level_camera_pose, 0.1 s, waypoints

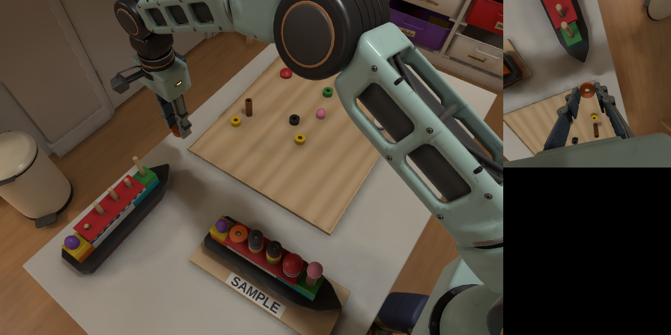R -183 627 536, 0 100 0, -74 0 67, 34. Base. Camera 767, -2 83 55, 100 2 0
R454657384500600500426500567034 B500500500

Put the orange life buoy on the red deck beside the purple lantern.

R448650374500600499429501570022
